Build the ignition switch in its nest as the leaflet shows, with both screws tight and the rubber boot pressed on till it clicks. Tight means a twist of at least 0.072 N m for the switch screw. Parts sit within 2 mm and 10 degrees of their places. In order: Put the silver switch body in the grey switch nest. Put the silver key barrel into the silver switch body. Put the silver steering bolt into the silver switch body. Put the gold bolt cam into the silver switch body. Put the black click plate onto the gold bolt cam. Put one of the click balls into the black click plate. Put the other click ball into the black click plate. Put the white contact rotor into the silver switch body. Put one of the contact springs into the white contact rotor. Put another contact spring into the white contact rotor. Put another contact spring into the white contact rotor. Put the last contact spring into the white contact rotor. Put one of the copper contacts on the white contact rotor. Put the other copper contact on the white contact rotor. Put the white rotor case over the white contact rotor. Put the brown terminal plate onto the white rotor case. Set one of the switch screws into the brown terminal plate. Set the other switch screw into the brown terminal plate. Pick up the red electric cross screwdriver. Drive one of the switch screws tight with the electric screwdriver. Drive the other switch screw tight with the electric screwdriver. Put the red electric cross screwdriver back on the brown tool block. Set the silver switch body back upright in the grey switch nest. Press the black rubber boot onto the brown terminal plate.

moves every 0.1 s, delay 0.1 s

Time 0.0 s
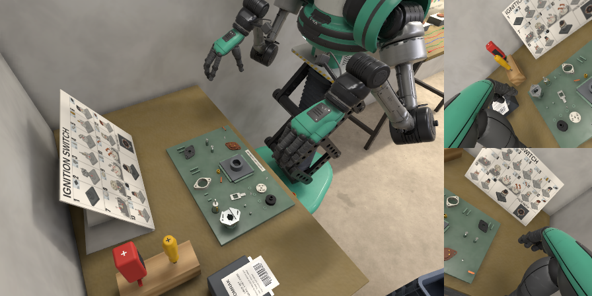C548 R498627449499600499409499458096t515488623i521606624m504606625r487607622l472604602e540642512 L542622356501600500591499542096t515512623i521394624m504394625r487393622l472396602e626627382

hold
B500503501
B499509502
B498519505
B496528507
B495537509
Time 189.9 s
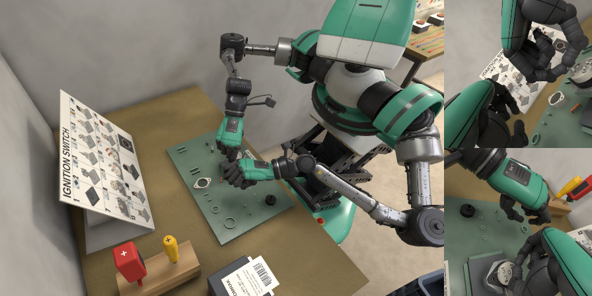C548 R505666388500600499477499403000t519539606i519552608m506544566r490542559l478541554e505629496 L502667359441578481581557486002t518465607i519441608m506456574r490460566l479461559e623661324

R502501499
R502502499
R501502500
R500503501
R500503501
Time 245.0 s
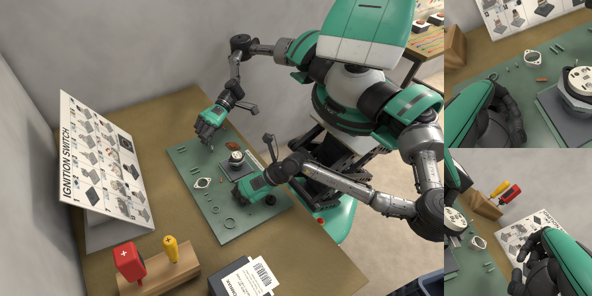C548 R481666402455579458470442424002t517534606i518560608m506543574r491540566l478539559e517645526 L513687368489594531590496543000t517461607i519446608m507456574r491460566l479461560e615636320

L500500501t501498498i501503498m500500498r499500498l500500498
L500498501m500500497r500500497
L500496500m500500497r500500497l500500497e500495500
L500495500i500502499m500500497r500500497
L500496500m500500497l500499498
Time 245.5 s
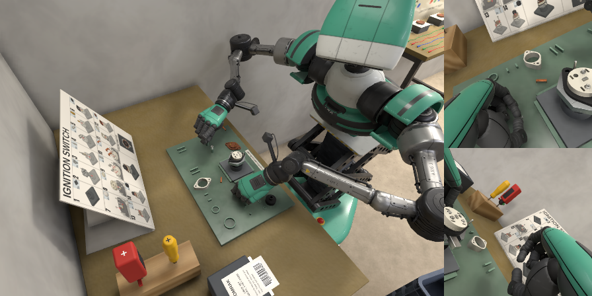C548 R480666402455579458470442424002t517534606i518560608m506543574r491540566l478539559e517644526 L513686368489594531590496543000t518461606i519447608m507456571r490460563l479461557e615635320

Lr500499498
hold
hold
L499499499499502499500
L498499499497504498500
L497498498495507498500
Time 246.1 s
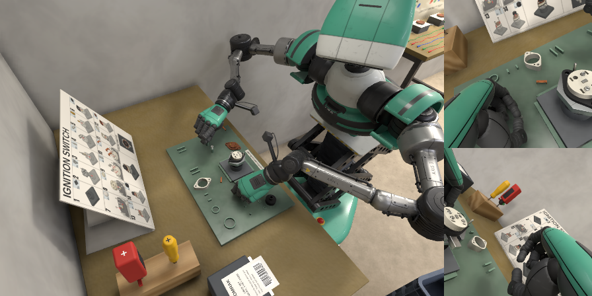C548 R481666402455579458470442424002t517534606i518560608m506543574r491540566l478539559e517645526 L513685368490595531591496542000t518461606i519447608m507456569r490459561l478460555e614634320

L496498497494509498500
L495497495492511498500
L494498495491513497500
L494498495491514497500
L494497496491514498500
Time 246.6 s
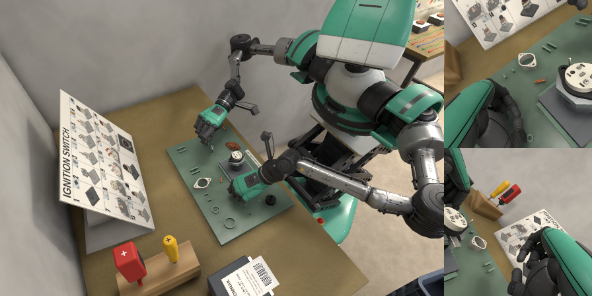C548 R481666402455579458470442424002t517534606i518560608m506543574r491540566l478539559e517645526 L511685365499598519597496525000t518461606i519447608m507456569r490459561l478460555e610633321

L494497495490513499500
L494498496489512499500
L495499497488511500500
L496498498487510500500e491491504
L497499498487509500500
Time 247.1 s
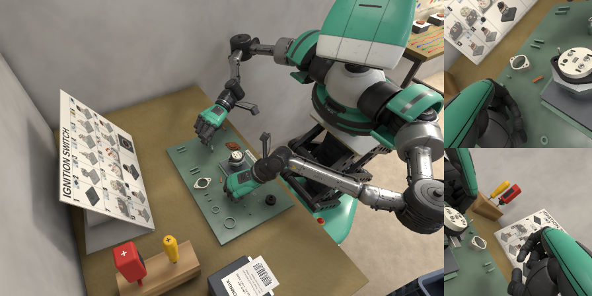C548 R480666402455579458470442424002t517534606i518560608m506543574r491540566l478539559e517645526 L508684363504600503600496506000t518461606i519447608m507456569r490459561l478460555e607631323

L497499499486509501500
L497500499486509501500
L497499498486510501500
L497499498487510502500
L497499498487510502500
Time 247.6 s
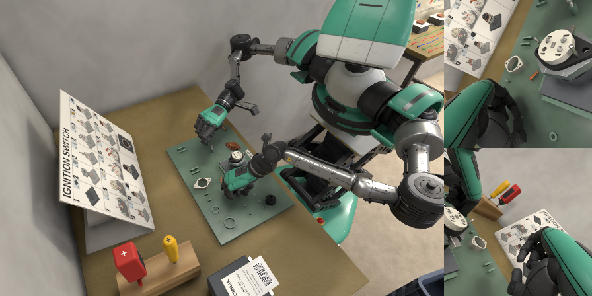C548 R480666402455579458470442424002t517534606i518560608m506543574r491540566l478539559e517644526 L506683361501597476599496488000t518461606i519447608m507456569r490459561l478460555e602627325

L497500498486509503500
L497500498486509503500
L498500498487509504500
L498499498487510504500
L498500498487509504500
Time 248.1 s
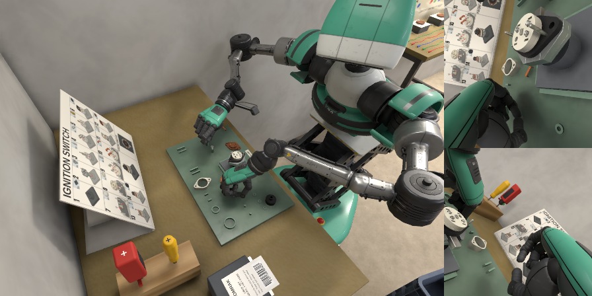C548 R480666402455579458470442424002t517534606i518560608m506543574r491540566l478539559e517644526 L504683359490589455596497473000t518461606i519447608m507456569r490459561l478460555e602627325

L499501499486507505500e498497501
L500502500486504506500
L500502501485502506500
L501502502485501506500
L501502502485500506500
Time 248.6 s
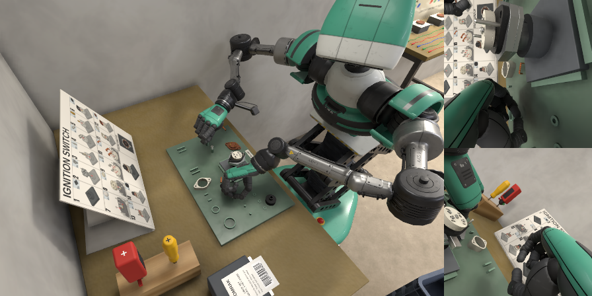C548 R480666402455579458470442424002t517534606i518560608m506543574r491540566l478539559e517644526 L503683358478573436594498465000t518461606i519447608m507456569r490459561l478460555e599627326

L501502502486500506500
L500501502487500505500
L500501501490500504500
L500501501493500503500
Le497497502
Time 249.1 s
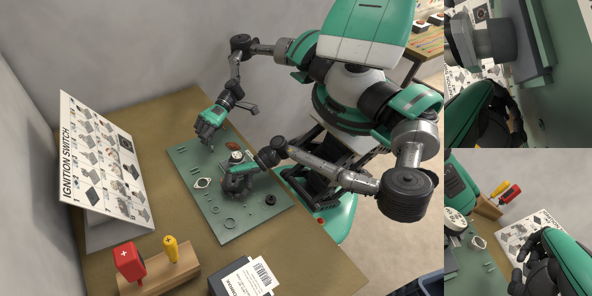C548 R480666402455579458470442424002t517534606i518560608m506543574r491540566l478539559e517644526 L503683358472556422594499466000t518461606i519447608m507456569r490459561l478460555e595628328

L501500500
hold
hold
hold
L507498501
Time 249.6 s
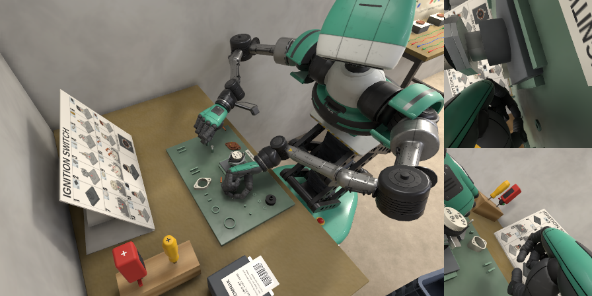C548 R480666402455579458470442424002t517534606i518560608m506543574r491540566l478539559e517644526 L503683358472554421594499466000t518461606i519447608m507456569r490459561l478460555e595627329

L514496502499500500500
L519495503
L520495503499499500500
L520496504498499501500
L520497506496499501500
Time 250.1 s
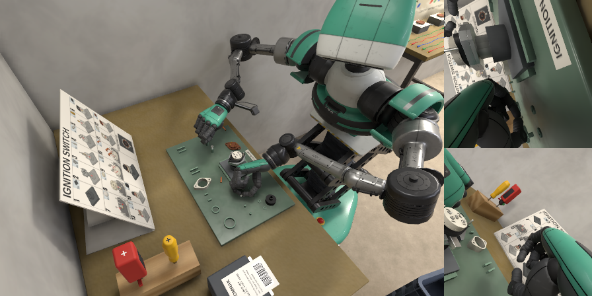C548 R481666402455579458470442424002t517534606i518560608m506543574r491540566l478539559e517644526 L512681359471553420594499466000t518461606i519447608m507456569r490459561l478460555e599627326

L521499507494500502500
L521500509493500502500e497499501
L521501509492500503500e494499503
L520500509492500503500
L517501508493500502500
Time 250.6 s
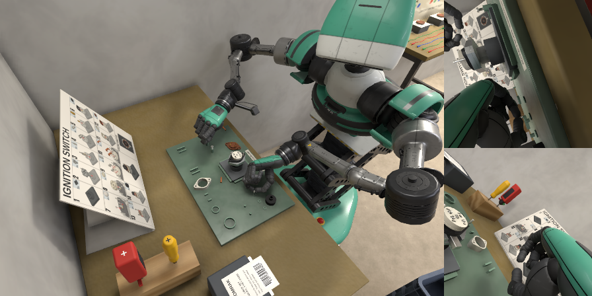C548 R480666402455579458470442424002t517534606i518560608m506543574r491540566l478539559e517645526 L522681363469541414594499466000t518461606i519447608m507456569r490459561l478460555e598627327

L514501506494499502500t499497498m500500499l500500499
L510501504495499501500
L506501503
L503503502498500500500t500498499
L501504501498500501500
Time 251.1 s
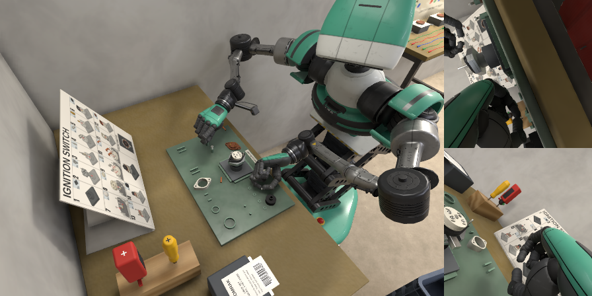C548 R480666402455579458470442424002t517534606i518560608m506543574r491540566l478539559e517645526 L527681365469535412594499466000t517461606i519446608m507456568r490459561l478460555e596629328

L500504500498500501500
L500504500498500501500
hold
hold
hold
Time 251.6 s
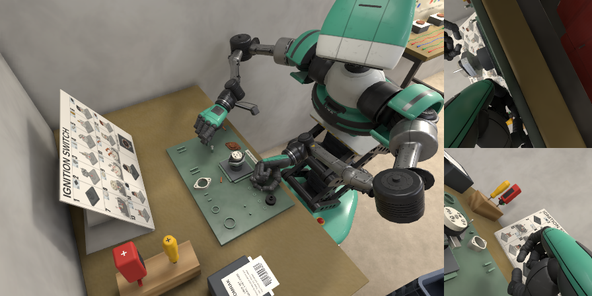C548 R481666402455579458470442424002t517534606i518560608m506543574r491540566l478539559e517645526 L527683365468532411594499466000t517461606i519446608m507456568r490459561l478460555e594630329

L498499499
L496498498
L495498497
L496498497
hold
hold
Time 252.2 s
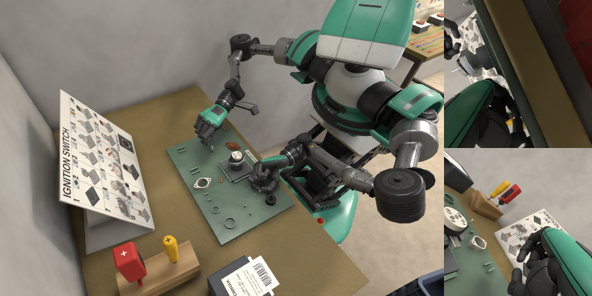C548 R481666402455579458470442424002t517534606i518560608m506543574r491540566l478539559e517645526 L525682364468532411594499466000t517461606i519446608m507456568r490459561l478460555e595630328

hold
L501501502
L501502503
L501502503
L501502501
L501502500
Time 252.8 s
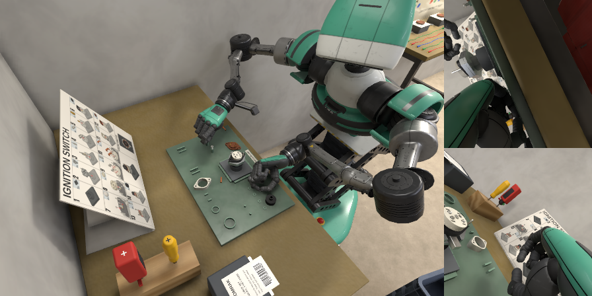C548 R480666402455579458470442424002t517534606i518560608m506543574r491540566l478539559e517645526 L525683365468532411594499466000t517461606i519446608m507456568r490459561l478460555e594630329

hold
L500501500
hold
hold
hold
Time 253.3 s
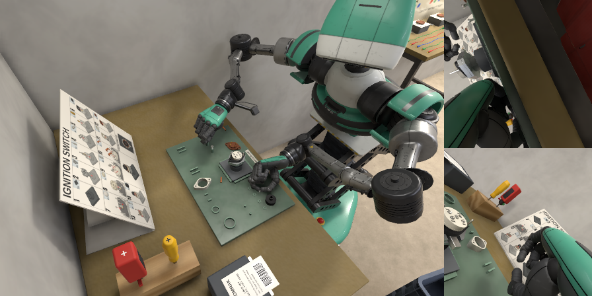C548 R481666402455579458470442424002t517534606i518560608m506543574r491540566l478539559e517645526 L525684365468532411594499466000t517461606i519446608m507456568r490459561l478460555e594631329

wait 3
L500500500t500499499i500501499
Lt500501500i500501500
Li500499500
Lt500502500i500498500
Lt500503500i500497500
Lt500503500i499496500
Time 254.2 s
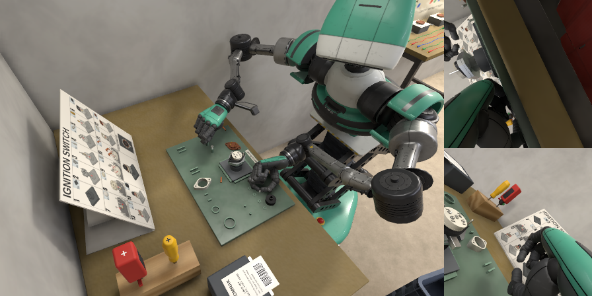C548 R481666402455579458470442424002t517534606i518560608m506543574r491540566l478539559e517645526 L525684365468532411594499466000t517463606i519445608m507456568r490459561l478460555e594631329

Lt500501500
Li499497500m500500501r500500501l500500501
Li500498500m500500502r500500502l500500502
Lt501500500i500499500m500501504
Lr500500502l500500502
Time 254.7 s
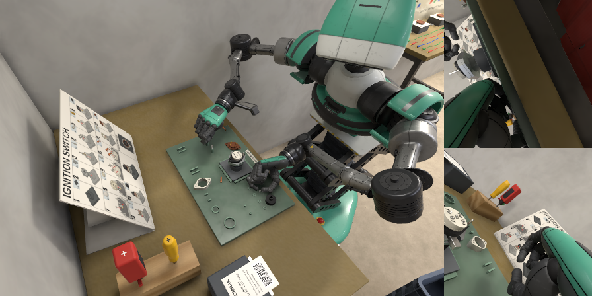C548 R481666402455579458470442424002t517534606i518560608m506543574r491540566l478539559e517645526 L525684365468532411594499466001t517464606i518441608m507457570r490459562l478460556e594631329

Lm499500502r500500502
Lm499500502l500500502
L501499500r500500502
L501492500m500500502l501500501e500493501
L500482500m500499501r500501501l501501501
L500471501
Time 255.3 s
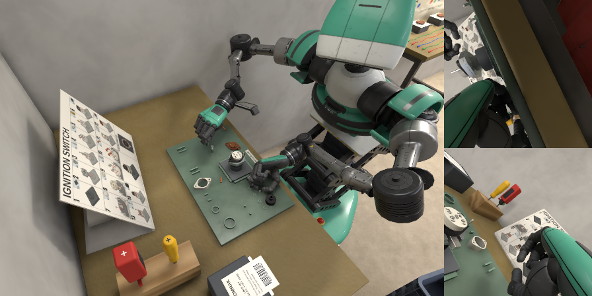C548 R480666402455579458470442424002t517534606i518560608m506543574r491540566l478539559e517645526 L525682365468532411594499466001t518465606i518441608m506457574r490459565l478460559e594630329

L500466501502499499500
L500474500508498497500
L499487499515497495500
L499496499519496494500e514496494
L499497499519495494500
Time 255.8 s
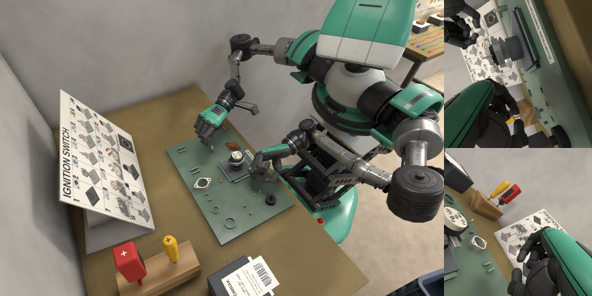C548 R481666402455579458470442424002t517534606i518560608m506543574r491540566l478539559e517644526 L525672365474549417595499470001t518465606i518441608m506456574r490460566l479461559e601624326

L500497499519495495500
L500499499520496495500
L500499499520496495500
L500500498519496495500
L500500498519496496500
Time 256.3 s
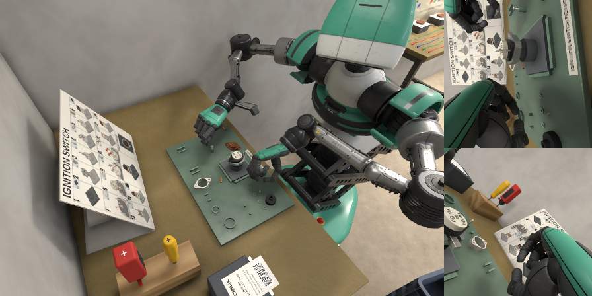C548 R481666402455579458470442424002t517534606i518560608m506543574r491540566l478539559e517644526 L526672365486576436597499477001t518465606i518441608m506456574r490460566l479461559e608625323

L499501498520496496500
L499501498520495496500
L500501498520495496500
L500501498520496497500
L500502497520496498500
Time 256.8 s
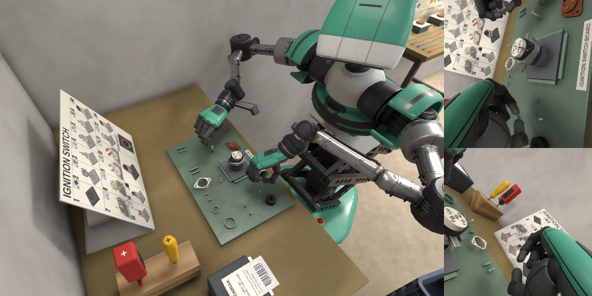C548 R480666402455579458470442424002t517534606i518560608m506543574r491540566l478539559e517644526 L526674365495594466599499484001t518465606i518441608m506456574r490460566l479461559e615628320

L500502497519496498500
L500503497519495498500
L500507498517496498500e512504498
L501514498514497498500
L501518499509499499500
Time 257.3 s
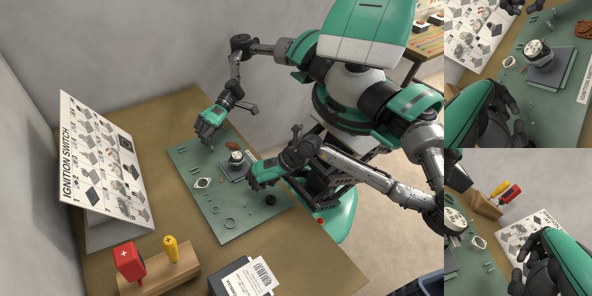C548 R480666402455579458470442424002t517534606i518560608m506543574r491540566l478539559e517644526 L526677365500600495600499490001t518465606i518441608m506456574r490460566l479461559e622631319

L501519500504499500500
L500512500
L500505501
hold
hold
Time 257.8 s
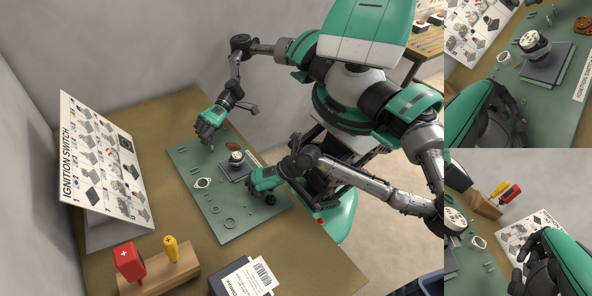C548 R481666402455579458470442424002t517534606i518560608m506543574r491540566l478539559e517644526 L526683365500600499600500491001t518465606i518441608m506456574r490460566l479461559e623633319

hold
L500502500
L500505499
L500507499
L500507500
hold
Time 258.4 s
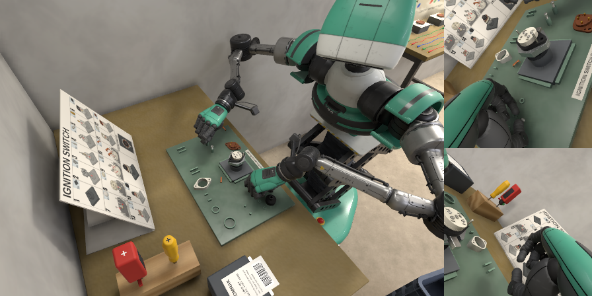C548 R481666402455579458470442424002t517534606i518560608m506543574r491540566l478539559e517644526 L526685365500600499600500491001t518465606i518441608m506456574r490460566l479461559e623634319

hold
hold
Lt500498501i500503500
Lt500496501i501505500
Li501505500
Li501505500
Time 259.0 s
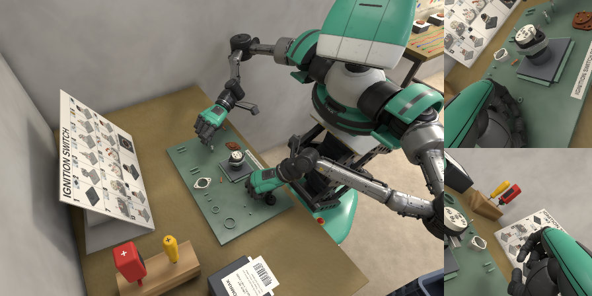C548 R481666402455579458470442424002t517534606i518560608m506543574r491540566l478539559e517644526 L526686365500600499600500491000t518461607i519445608m506456574r490460566l479461559e623634319

Lt500497500i500504500
Lt500496499
Lt500499498i500502498
Lt500498497i500503497m500500497r500500498l500500498
Lr500500497
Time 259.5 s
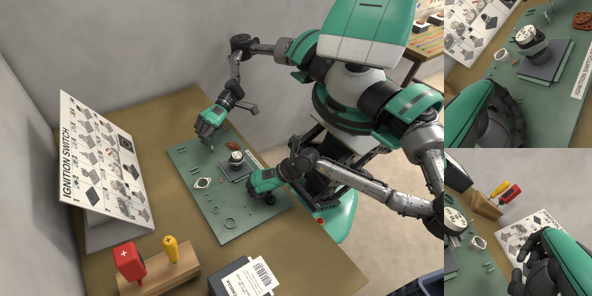C548 R481666402455579458470442424002t517534606i518560608m506543574r491540566l478539559e517644526 L526685365500600499600500491000t517461607i519447608m506456573r490460565l479461559e623634319

L500498500t501496498i501504498m500500497l501500497
L500495500m500500497r500500497
L500492500m500500497l500499498
L500491500t500497499i500503499m500500497r500499498
Lm500500499l500499499
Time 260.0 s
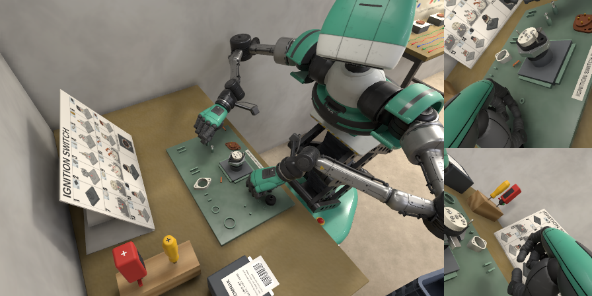C548 R481666402455579458470442424002t517534606i518560608m506543574r491540566l478539559e517644526 L526684365500600499600500491000t518462607i519447608m506456568r491460561l479460555e623634319

Lt500496498r499499499
hold
hold
L499492502
L496485504500501500500
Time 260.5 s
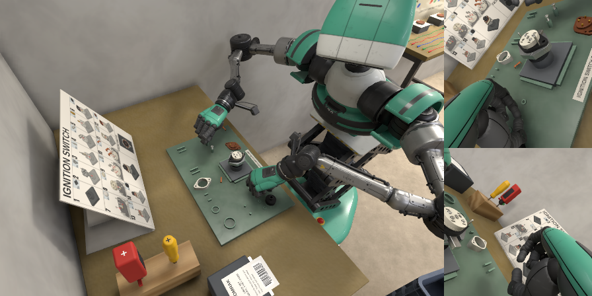C548 R481666402455579458470442424002t517534606i518560608m506543574r491540566l478539559e517644526 L526683365500600499600500491000t517461607i519447609m506456568r490459560l479460555e623633319

L494484507500505500500
L492489510500510500500
L487487514500515500500e483493503
L482483519500518500500
L479481522500520500500
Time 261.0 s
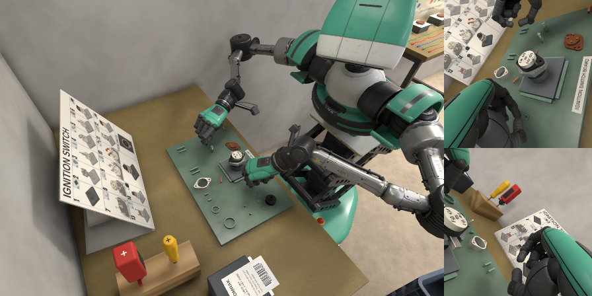C548 R481666402455579458470442424002t517534606i518560608m506543574r491540566l478539559e517644526 L521675370500600499597500475000t517461607i519447609m506456568r490459560l479460555e618631319

L479481523500520500500
L479481523500520500500
L480481523500520500500
L480482522501520500500
L481484520501518500500i501504497
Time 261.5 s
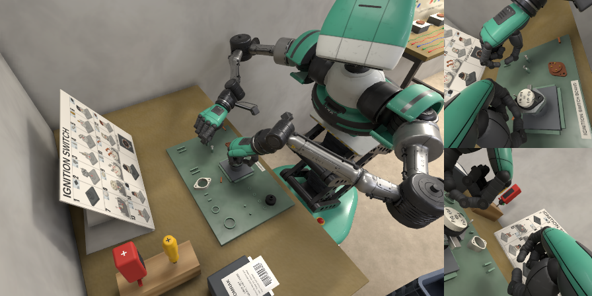C548 R481666402455579458470442424002t517534606i518560608m506543574r491540566l478539559e517645526 L511666382501600499582499443000t517461607i519447609m506456568r490459560l479460555e603629324

L486492515500513501500
L492500510500508501500m500500499r500499499l500500499e489499507
L497508504
L499510501t501497499i501503498
L500509500500500500500
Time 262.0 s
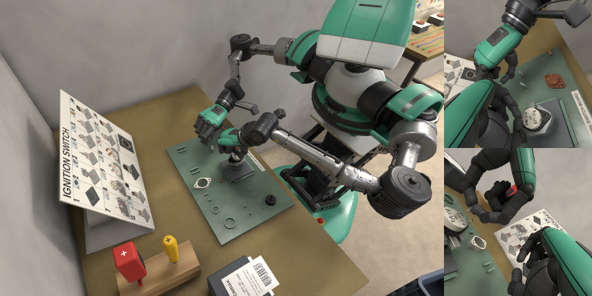C548 R481666402455579458470442424002t517534606i518560608m506543574r491540566l478539559e517644526 L505665388500600499571499430000t517461607i519447608m506456567r490458560l478460554e593629329

Lm500500501r500500501l501500501
Li500503498
hold
hold
L501501500
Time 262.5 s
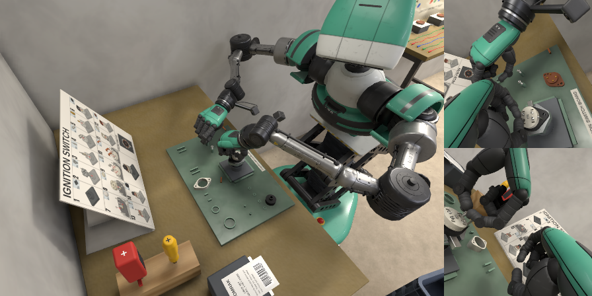C548 R481666402455579458470442424002t517534606i518560608m506543574r491540566l478539559e517644526 L505666388500600499571499430000t518462607i519447608m506456568r490458561l479460555e593630329

L501502500
hold
L501500500
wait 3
L500500500
hold
L500501500
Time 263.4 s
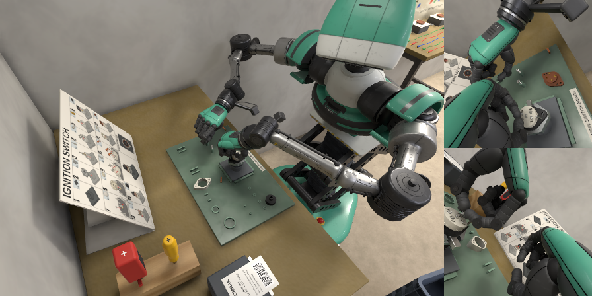C548 R480666402455579458470442424002t517534606i518560608m506543574r491540566l478539559e517644526 L506667388500600499571499430000t518462607i519447608m506456568r490458561l479460555e594630329

hold
L500502500
hold
L500501500
hold
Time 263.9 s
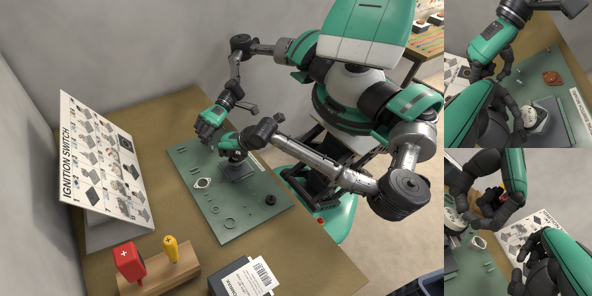C548 R480666402455579458470442424002t517534606i518560608m506543574r491540566l478539559e517644526 L505668388500600499571499430000t518462607i519447608m506456568r490458561l479460555e594630329

hold
Lt500498499i500501499
Lt499500500i500501500
Lt500501500i500499500
Lt500502500i500498500
Lt500504500i499495500m500500501r500500501l500500501
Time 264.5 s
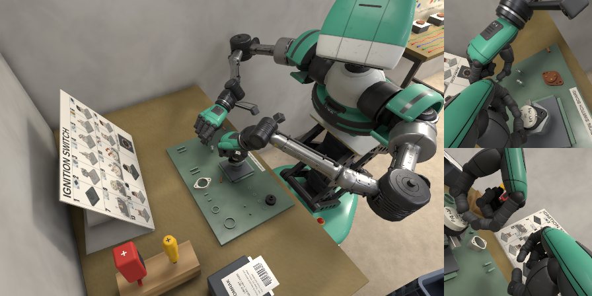C548 R480666402455579458470442424002t517534606i518560608m506543574r491540566l478539559e517644526 L505668388500600499571499430000t517462607i519447608m506456568r490458561l479460555e594630329

Lt500502500m500501503r500501503l500500502
Lm500501504r500502503
Lt500499499r500501503l500500502
Lm500500502r500500502
Lm500499502
Ll500501501
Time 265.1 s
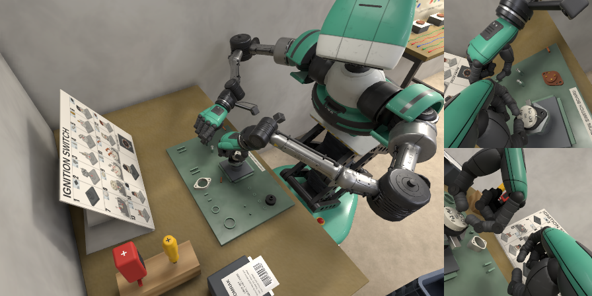C548 R481666402455579458470442424002t517534606i518560608m506543574r491540566l478539559e517644526 L505668388500600499571499430000t517464606i518442608m506456573r490460565l478460558e594630329

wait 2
R501501503501498499500t500494501i499506500 L500495497t500502500i500498499r500500501l501500501
R502502506502495498500 L499491493
R504503511504492497500 L500491492501496504500m500500501
R506505515506489496500t500498500 L501496492503491508500
R507506518508487495500 L501498488504488511500
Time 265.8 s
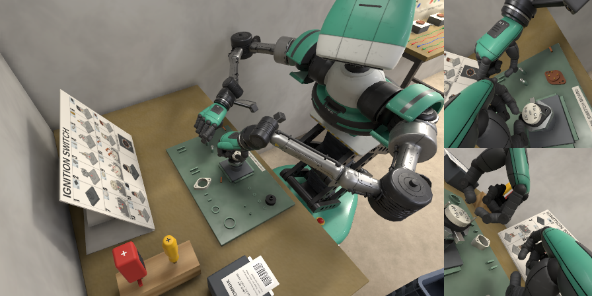C548 R482667405461582458475446420011t517529607i517566608m506543574r491540566l478539559e519641530 L505665385497600500574502432002t517466606i518440607m506456574r490460566l479460559e597630327

R507507519508485495500 L500499482504486513500
R507507520509484495500 L500499479503485514500
R507507520509484495500 L500500479503485514500
R508507520509484496500 L500499480502486514500
R509507520509483497500 L500500480501486514500
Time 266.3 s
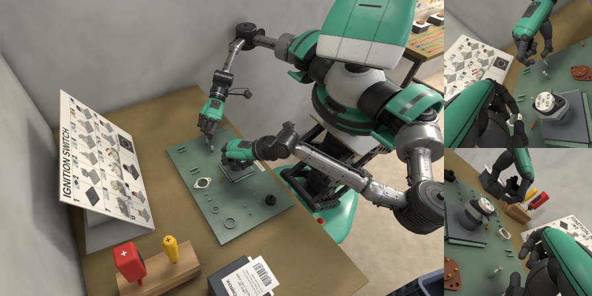C548 R485671414476589462491459409012t517528607i517566608m506543574r491540566l478539559e522636535 L504665377476597502584522451002t517466606i518440607m506456574r490460566l479460559e609633322

R509507520510483497500 L500499480500485515500
R509508519511483497500 L500500481499485515500
R509508519511483498500 L499499481498486515500
R509508519510483499500 L499500482498486514500e513513499
R509507520510484500500 L499500485498486513500
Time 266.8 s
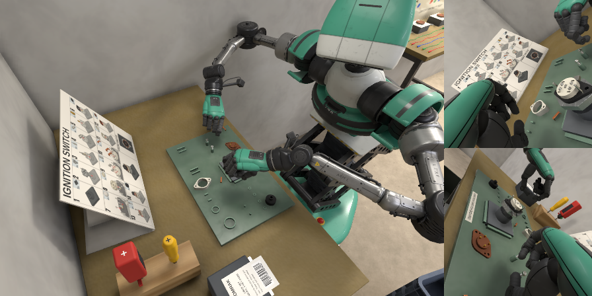C548 R491675425490596474519476405012t517528607i517566608m506543574r491540566l478539559e523635536 L503664365451587491585546475002t517466606i518440607m506456574r490460566l479460559e621639319

R509507520511484500500 L499501488497488512500
R509508520511484501500 L499505491498492508500
R508508519510484501500 L499510493
R508507517509486502500e498496498 L500508496499499501500
R507506514508488502500
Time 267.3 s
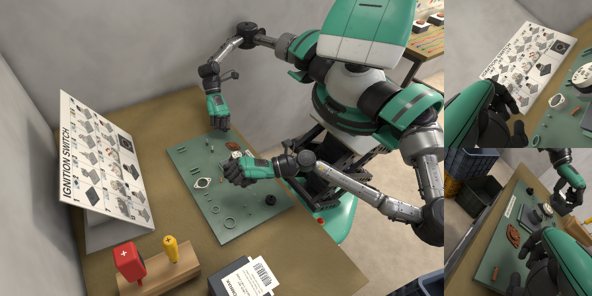C548 R495679435493599487543491410012t517528607i517566608m506543574r491540566l478539559e523635535 L502666360441579481581557486002t517466606i518440607m506456574r490460566l479460559e623645320

R505506509506492501500
R503507505503496500500
R501505502
R500502501
R500500500501500500500
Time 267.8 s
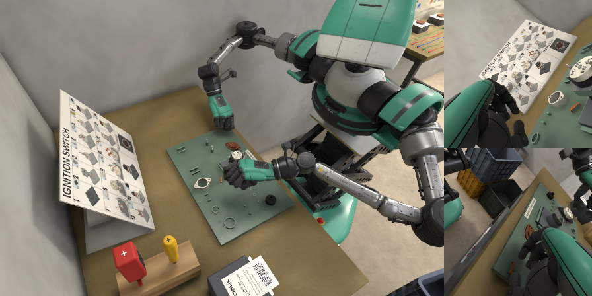C548 R497683439493600495554499416012t517528607i517566608m506543574r491540566l478539559e522634534 L502667359441578481581557486002t517466606i518440607m506456574r490460566l479460559e623645320

hold
hold
R501503500500499500500
R501506499
R501507499
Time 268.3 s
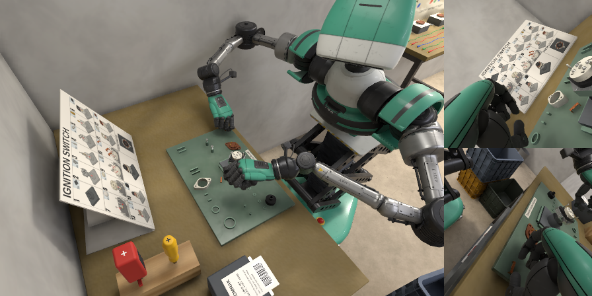C548 R497683439493600495555500416012t517528607i517566608m506543574r491540566l478539559e522635534 L502667359441578481581557486002t517466606i518440607m506456574r490460566l479460559e623645320

R500506499
R500504500
hold
hold
hold
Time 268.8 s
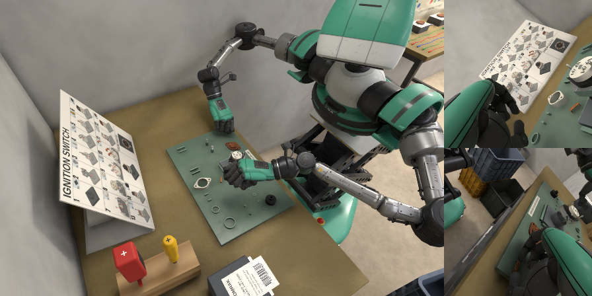C548 R497686439493600495555500416012t517528607i517566608m506543574r491540566l478539559e522635534 L502667359441578481581557486002t517466606i518440607m506456574r490460566l479460559e623645320

Rt500505500i501495500
hold
Ri500495500
Rt500498499i500499499
Rt500501498i500497498m500500499r499500499l501500499
Rt501502498m500500497r500500497l501500497
